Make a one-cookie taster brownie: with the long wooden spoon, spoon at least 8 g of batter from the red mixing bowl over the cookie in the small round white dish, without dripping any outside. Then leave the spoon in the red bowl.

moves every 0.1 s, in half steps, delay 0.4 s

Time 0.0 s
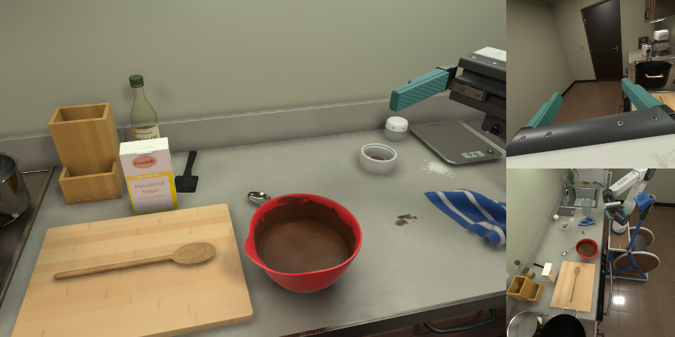C535 R538538319417507445445500584110

hold
R493504502499500497500
R483510505498498495493
R466522513498498489500
R446534521498498482495
R431546527497496478500
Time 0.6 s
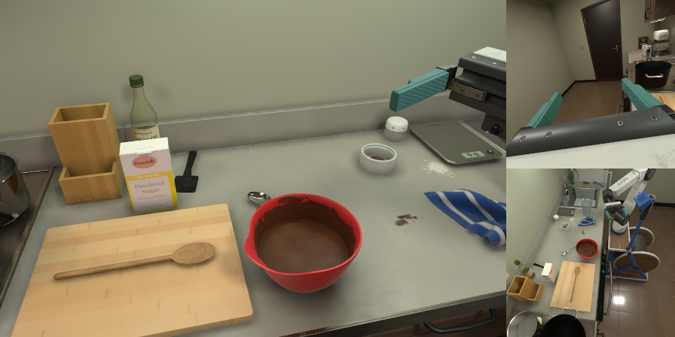C535 R538538320417507445445500584110

R424550530499496474494
R421552532499498474500
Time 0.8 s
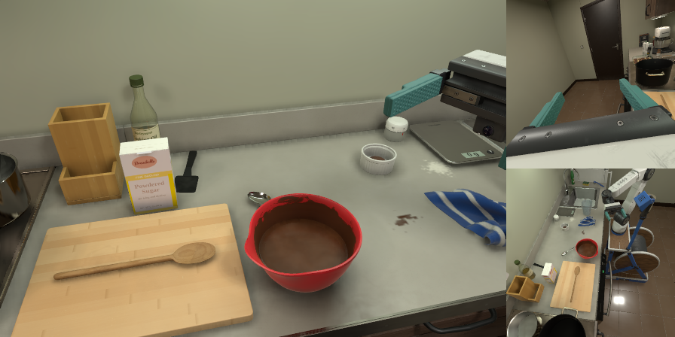C535 R535540320417509444444502583103

R421552532500498477494
R423554532502498477500
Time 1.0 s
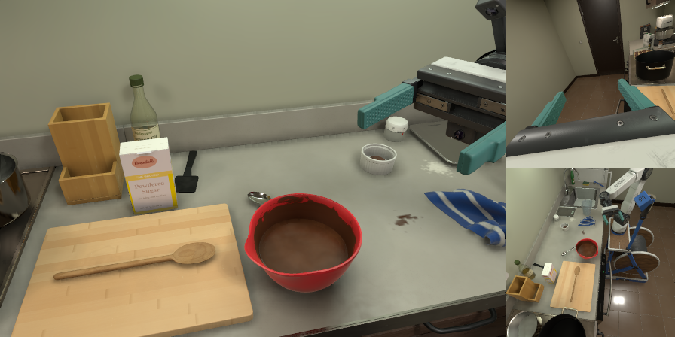C535 R528544323419515443444508582098

R423552532502498477494
R422552530503500480500
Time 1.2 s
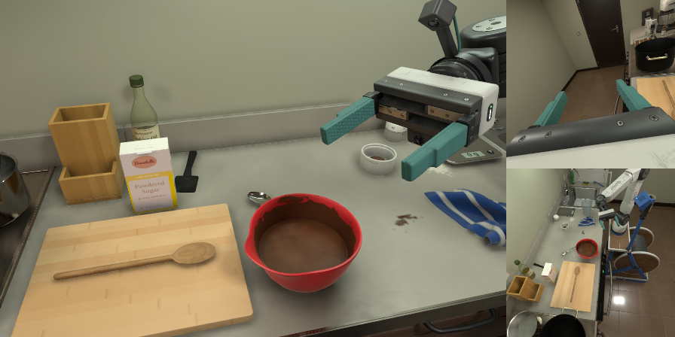C535 R519550327422523442444514581092

R421554532505500480494
R423552532506500483500
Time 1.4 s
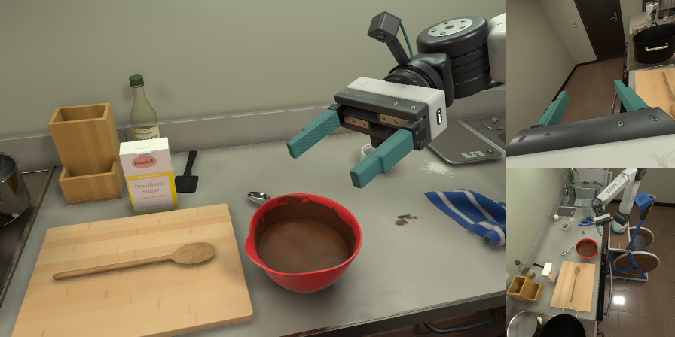C535 R510556330425530441444519581086

R423554532506502483494
R423554532508502484500
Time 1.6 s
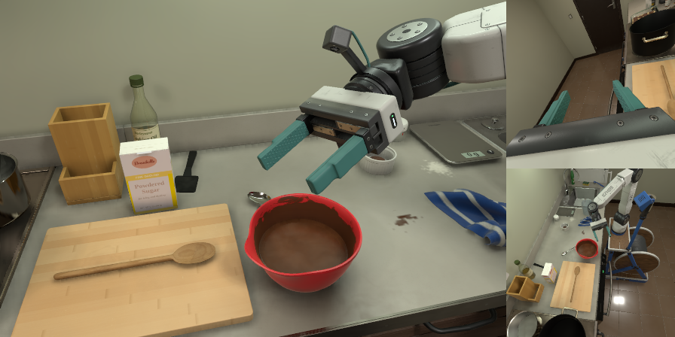C535 R502562334428536441446523581080

R423554532508502484495
R423554532510504484500
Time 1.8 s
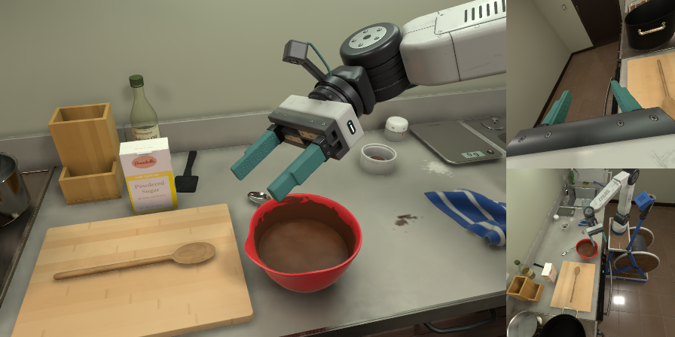C535 R493568337431543442447526581074

R423554532512504485494
R423556532514506486500
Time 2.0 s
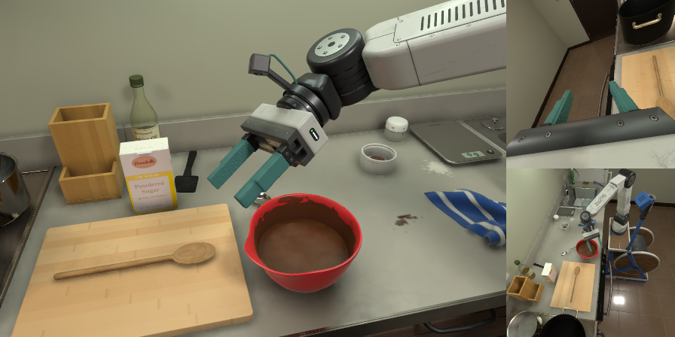C535 R484574341434549443449527582068

R425556533513506488494
R425556533515506488500
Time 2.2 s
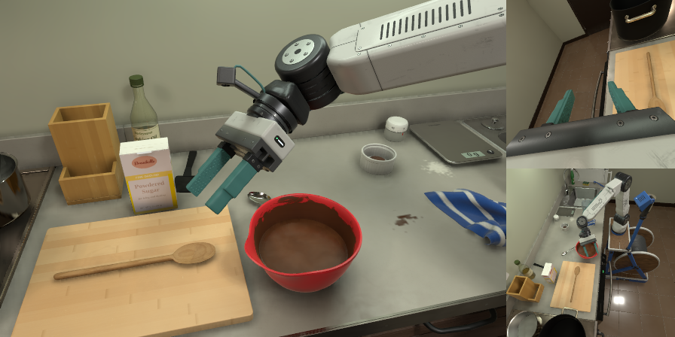C535 R476581345437555445452528583063

R425558533517508489500
R425560531517510489500
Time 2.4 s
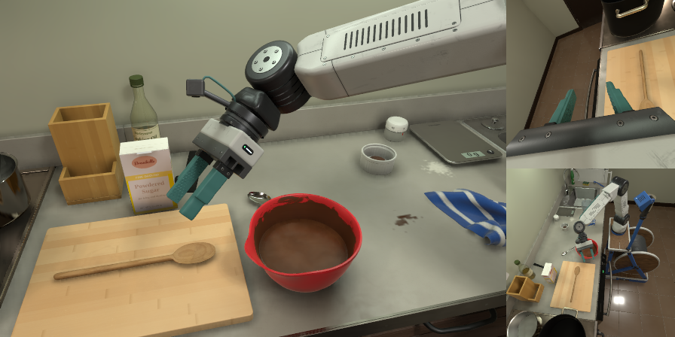C535 R467587348440561449455527585057

R425560531519512490500
R427562534522514491500
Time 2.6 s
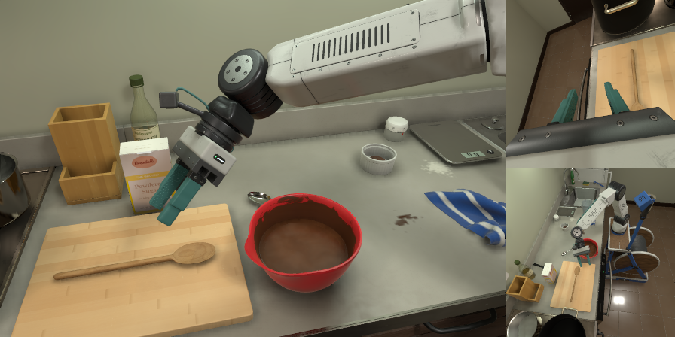C535 R458593352442567453458524587051

R431564533524516492500
R437564529524516492500
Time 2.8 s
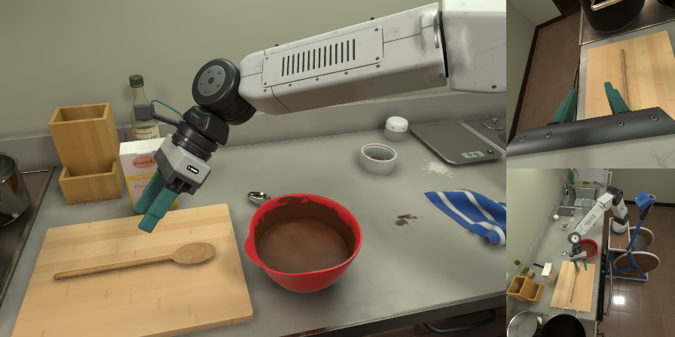C535 R450600356444572460461520590051

R448560522522514493500
R463550515514510496500
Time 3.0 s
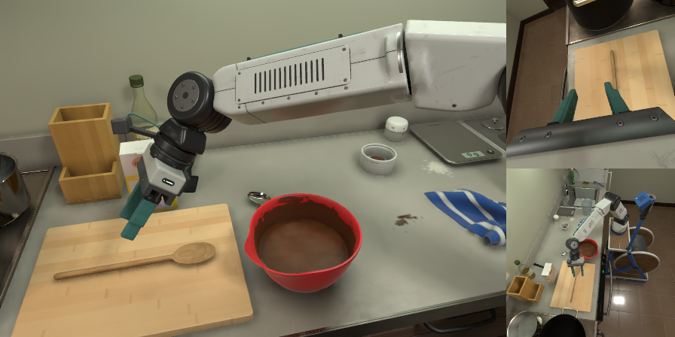C535 R441607359445577468466515593051

R480536508507504498500
R493520502
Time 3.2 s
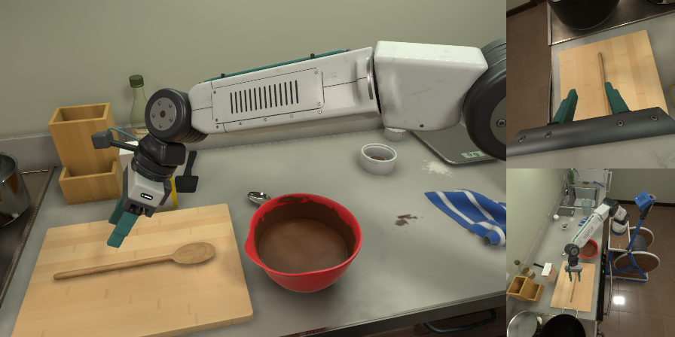C535 R434614363447582478472508596051

R498506499500500500500
hold
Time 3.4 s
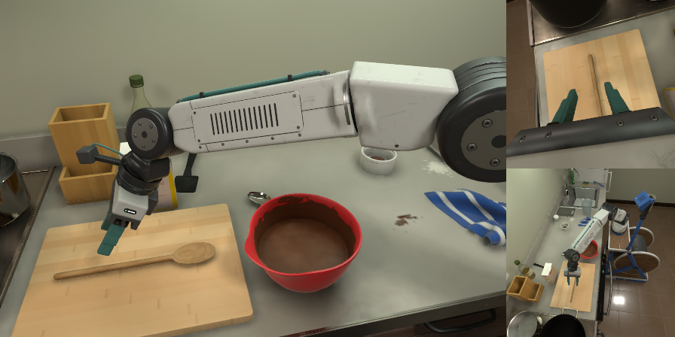C535 R428621365448584487477501597051

hold
R501502498500500500494
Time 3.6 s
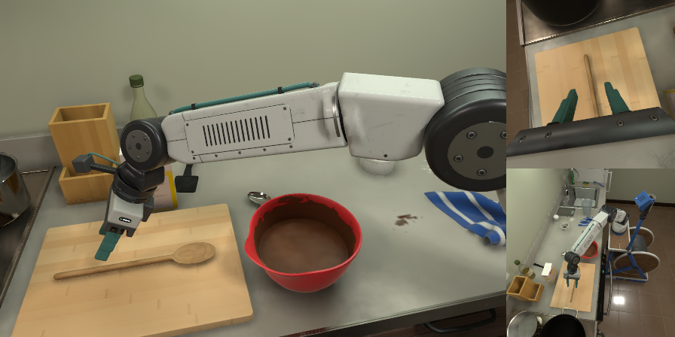C535 R427625366449585489478500598051

R497514497
R493528495500500500486
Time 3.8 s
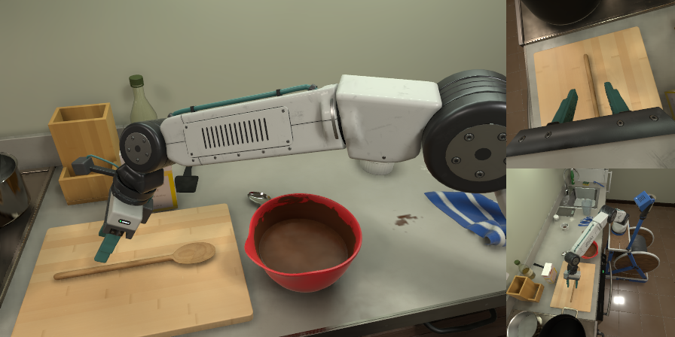C535 R427625366449585488478500598051

R491540495
R491546495500500500493
R492542497
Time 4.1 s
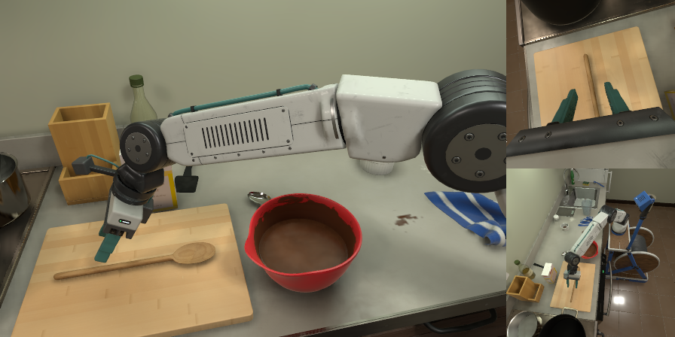C535 R427625366449585488478500598051

R494532498500500500496
R498520499
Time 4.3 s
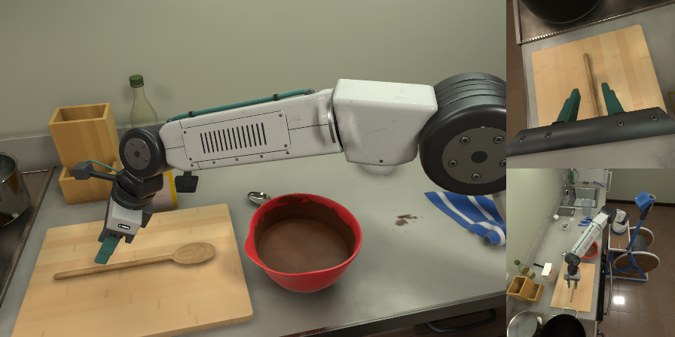C535 R426628365449585489478500598037

R498512499
R500508500
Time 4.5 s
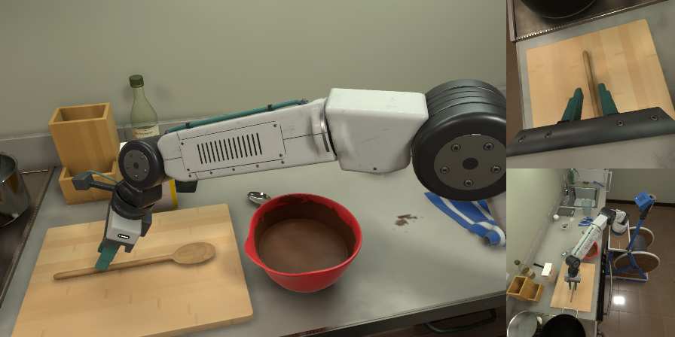C535 R425633365449585488478500598030

hold
hold
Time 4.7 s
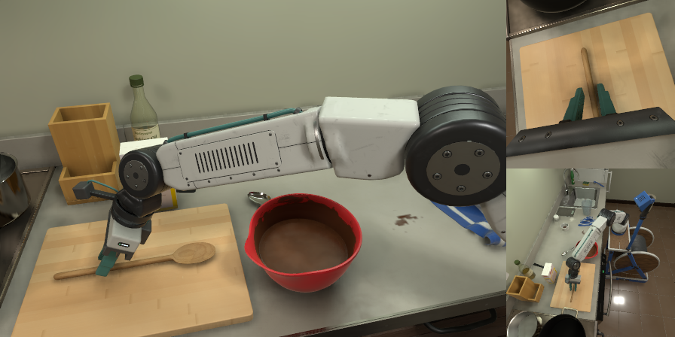C535 R424637365449585488478500598026

R500502500500500500474
hold
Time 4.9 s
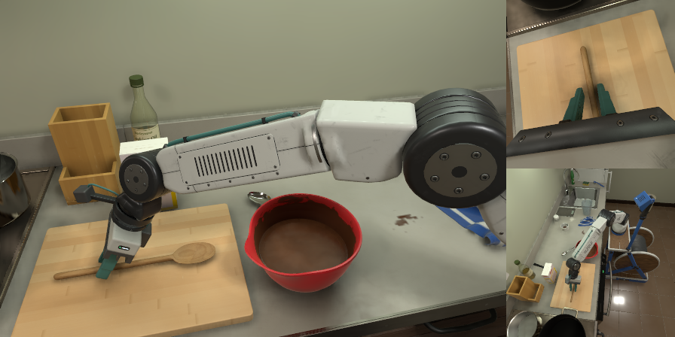C535 R424638365449585488478500598026

hold
hold
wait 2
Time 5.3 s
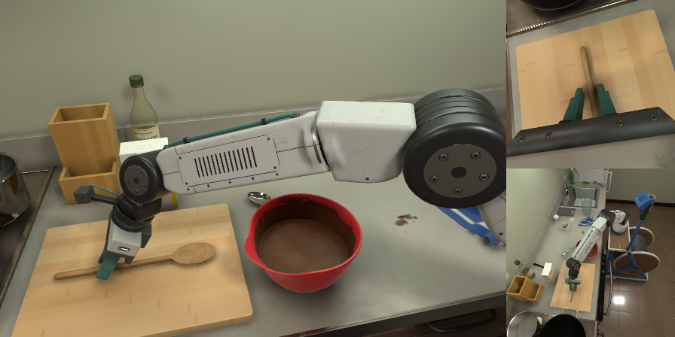C535 R424638365448585488478500598026

hold
hold
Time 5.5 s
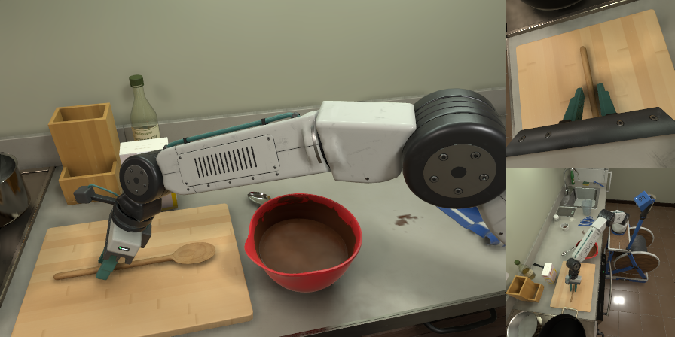C535 R424638365448585488478500598024

R502486501
R506466500499502502500
R516440502499504504500
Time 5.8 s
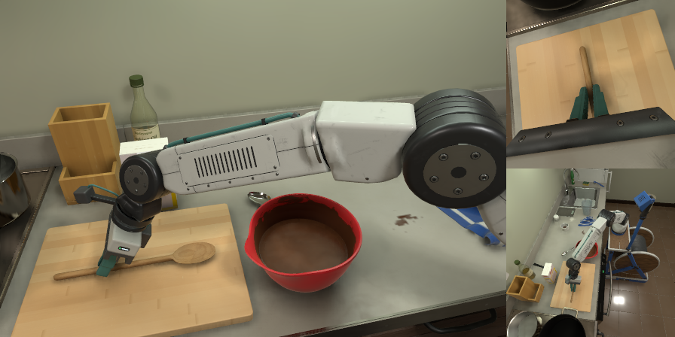C535 R424638365448585488478500598011

R526422505500504506500
R536412506499506510500
R542410506498506512500
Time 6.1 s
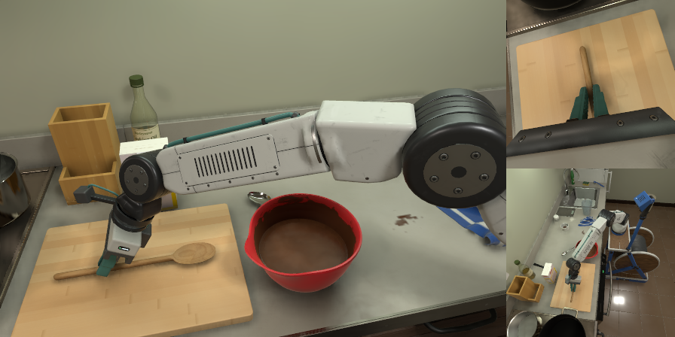C535 R424638365449585488478500598011

R546410508498506512500
R550416507498506512500
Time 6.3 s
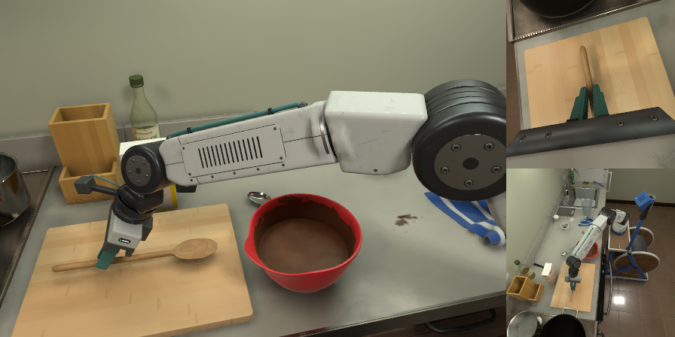C535 R426632365447584489479500598011

R561434507497506514500
R575452505497506514500
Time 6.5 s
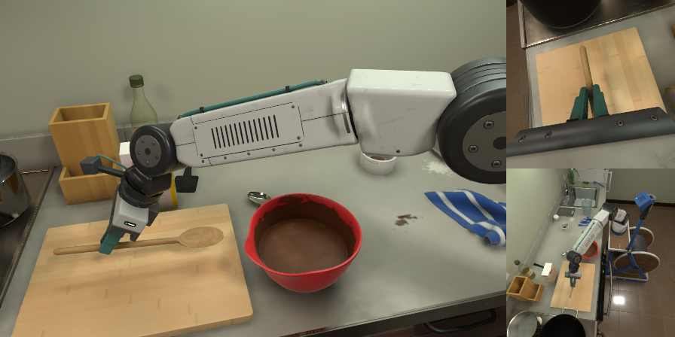C535 R429622365443582490482500598011

R585464505498506516500
R592470505498506516500
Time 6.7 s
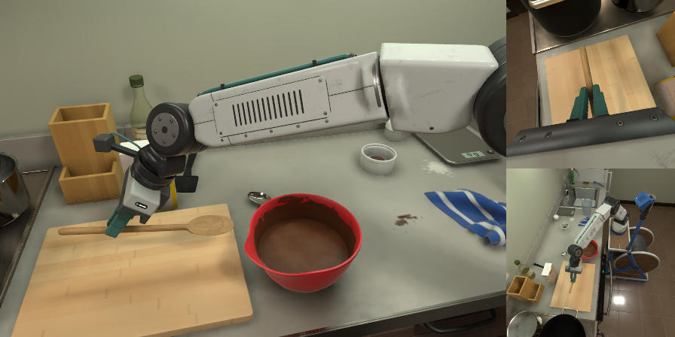C535 R434612366439579490484500599011

R592474505498506516500
R590474504498506516500
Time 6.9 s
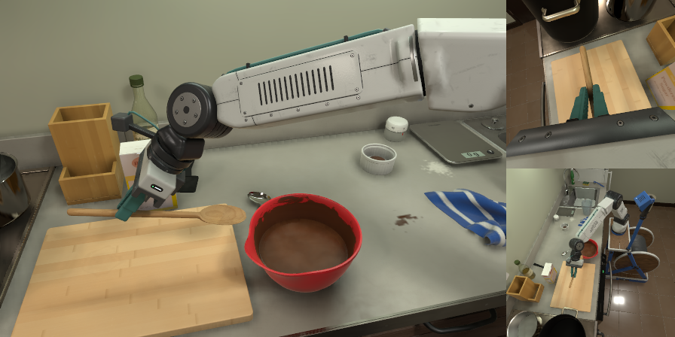C535 R441604367435575491486500599011

R577478504497504514500
R558484504499504510500
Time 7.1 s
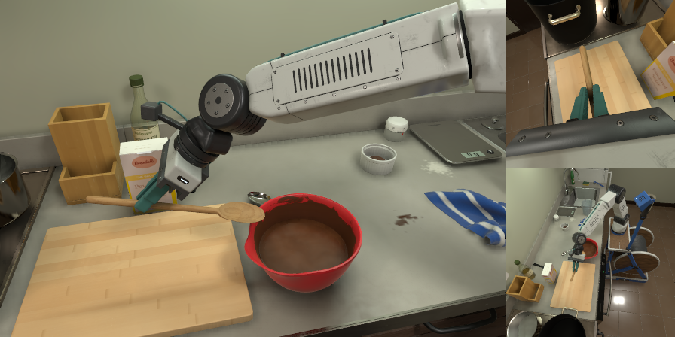C535 R451600367430571492489500599011

R532492501
hold
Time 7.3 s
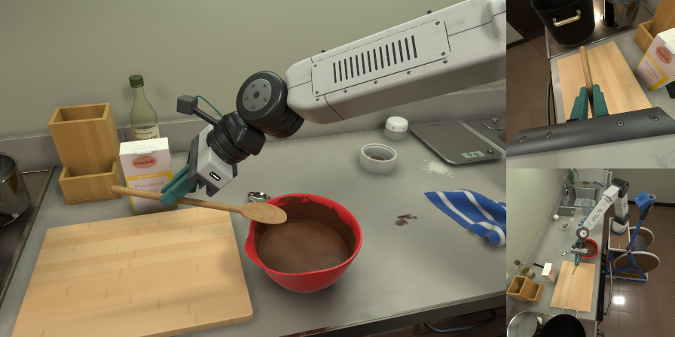C535 R461597368425566494491500600011

R500502500500500500500
hold
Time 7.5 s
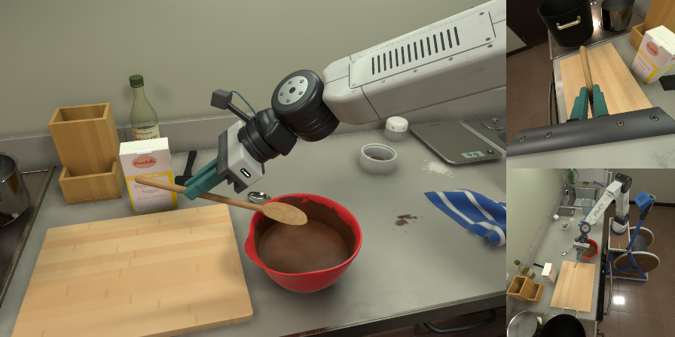C535 R470594368421561495493500600011

hold
R506506500499498508500
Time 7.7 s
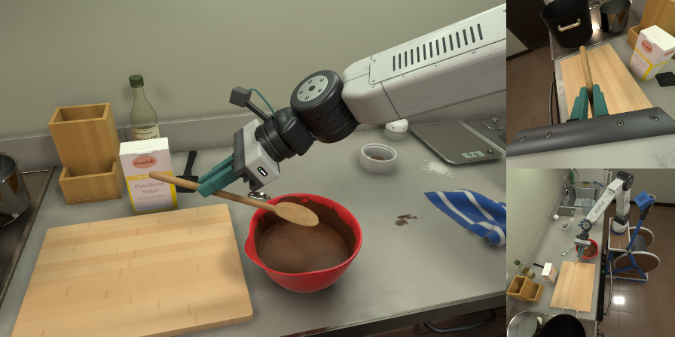C535 R474593368419559496494500600011

R515512501498498518500
R523516502498498525500
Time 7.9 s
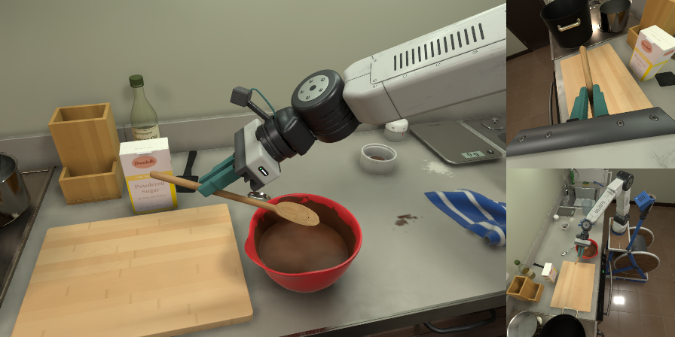C535 R474593368420559496494500600011

R527522501499500527500
R528528504498500523500
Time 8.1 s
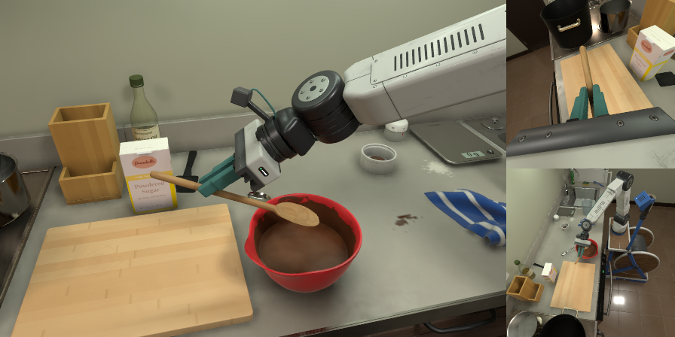C535 R474593368419559496495500600011

R526532505499500515500
R527534503500500511500
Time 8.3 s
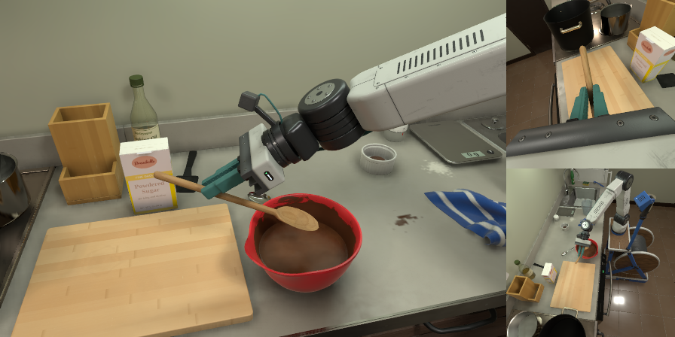C535 R476595369416553495494500600011

R527534503500500506500
R523532502499500504500
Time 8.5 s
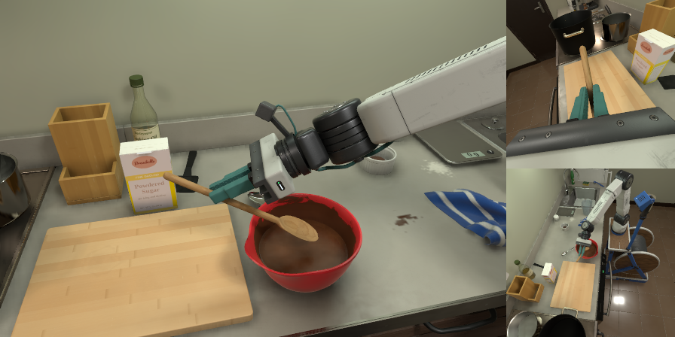C535 R479597368411544494493500600011

R519530500
R515522499501500496500
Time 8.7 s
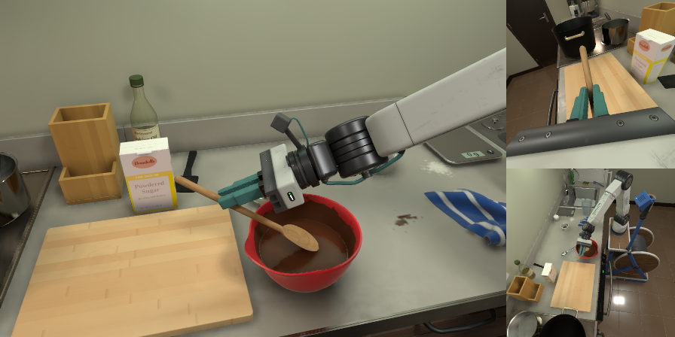C535 R482601369408539494493500600011

R511514500501500492500
hold
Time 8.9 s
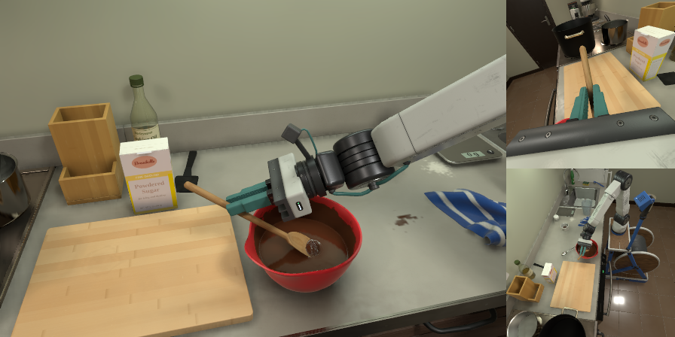C535 R485605369407536494493500600011

hold
hold
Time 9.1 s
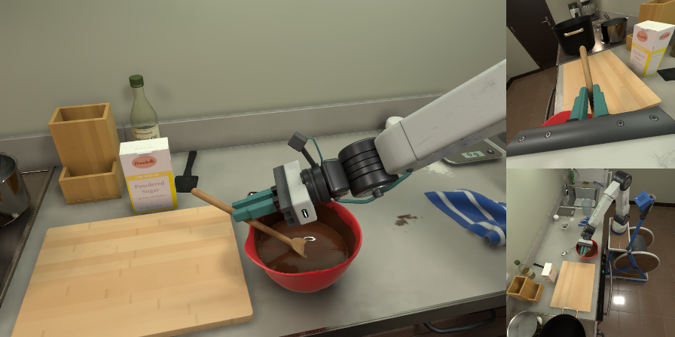C535 R487608369407536494493500600011

R498500499500500494500
R494502500501500485500
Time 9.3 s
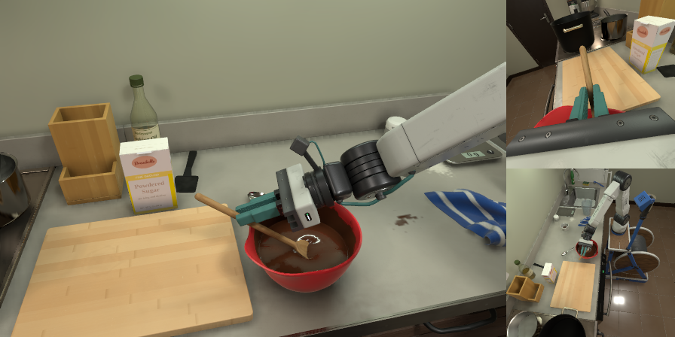C535 R488610369408538494493500600011

R492502499503500480500
R491502497503500473500
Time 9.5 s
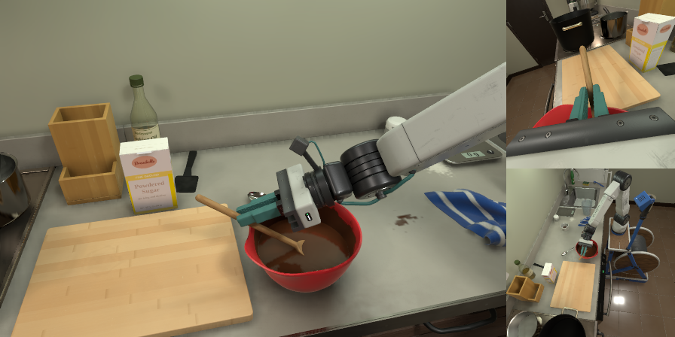C535 R488610369408539494493500600011

R488498498502500471500
R487492500502500471500
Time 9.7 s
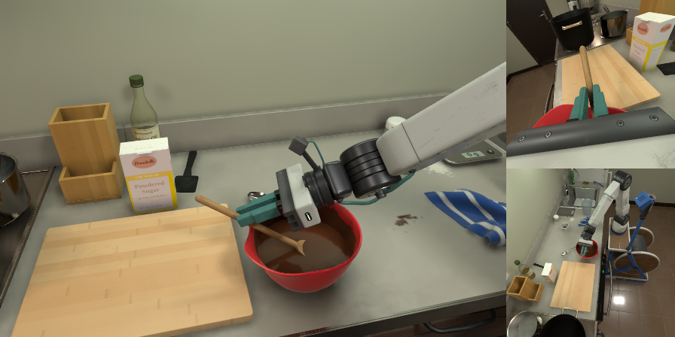C535 R488610369409541494494501600011

R485490499502500471500
R482488498502500471500
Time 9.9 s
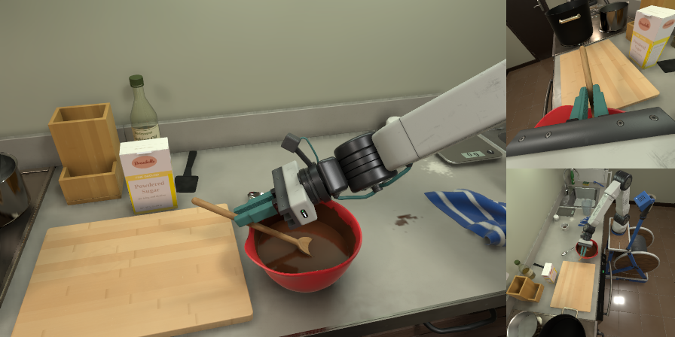C535 R487610369412547494493500600011

R481490500502500469500
R479492499503500467500
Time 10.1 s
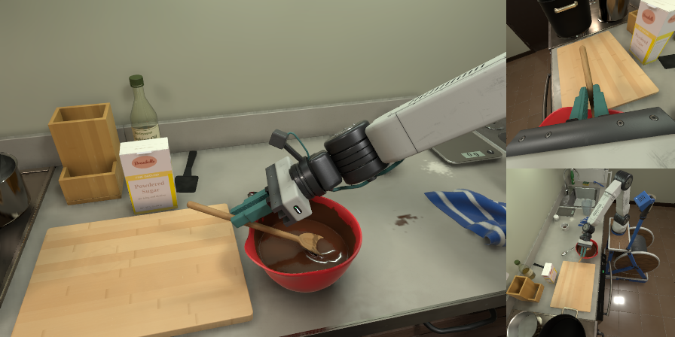C535 R486610369418557494493500600011

R479502499503502467500
R481510500503502467500
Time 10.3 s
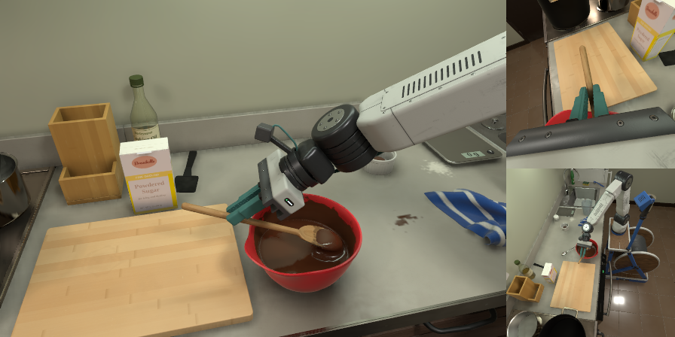C535 R484609369425565495493500600011

R485512501502500471500
R489510502502500477500
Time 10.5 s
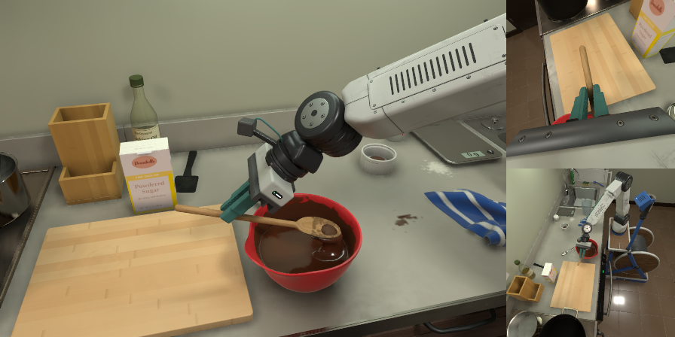C535 R482608369433574495493500600011

R494506500501500485500
R498502499
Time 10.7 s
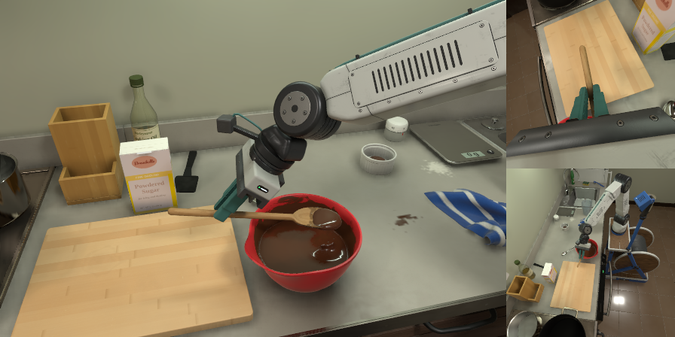C535 R479608369443582496493500600011

R500500500
hold
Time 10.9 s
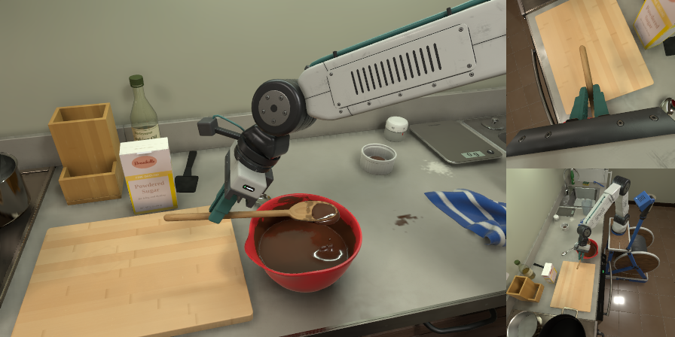C535 R477609369452588497494500600011

hold
hold
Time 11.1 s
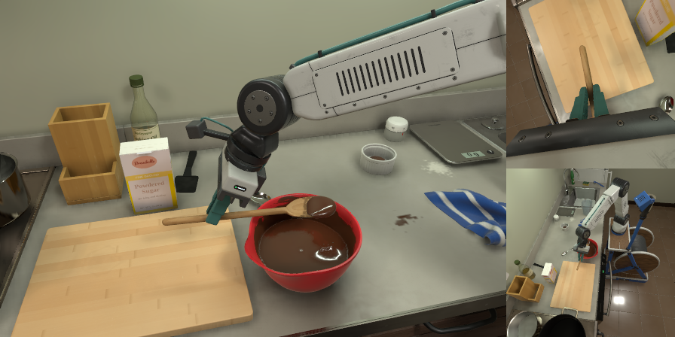C535 R477610369458591497494500600011

hold
hold
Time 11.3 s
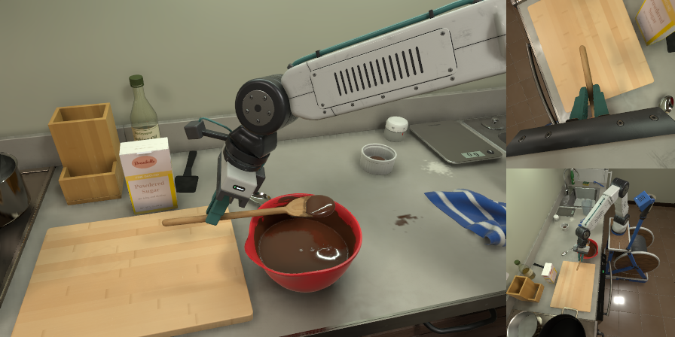C535 R477610369458591497494500600011

hold
hold
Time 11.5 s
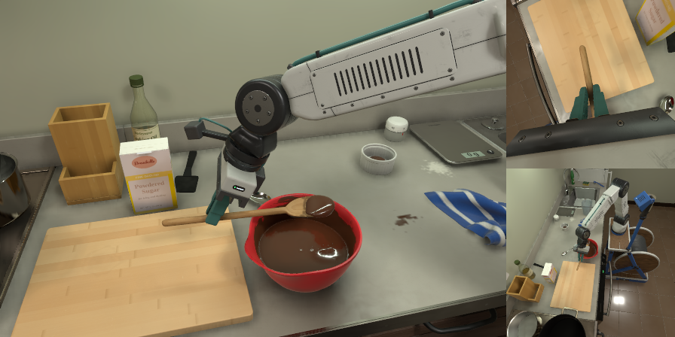C535 R476610369458591497494500600011

hold
hold
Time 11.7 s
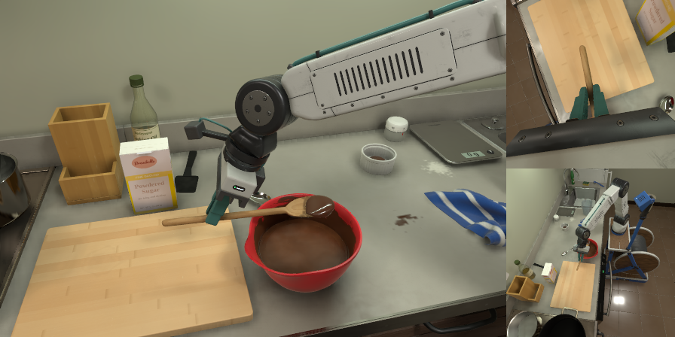C535 R476610369458591497494500600011

hold
hold
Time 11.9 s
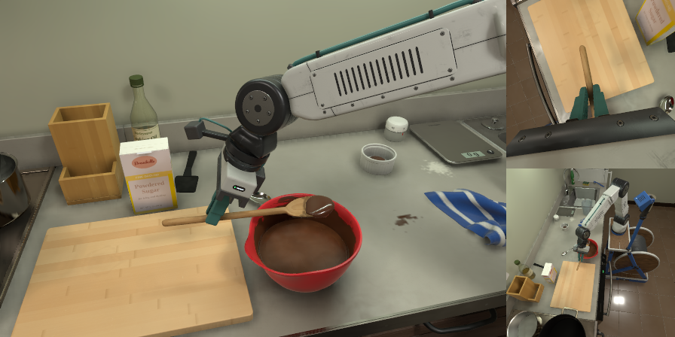C535 R476610369458591497494500600011

hold
hold
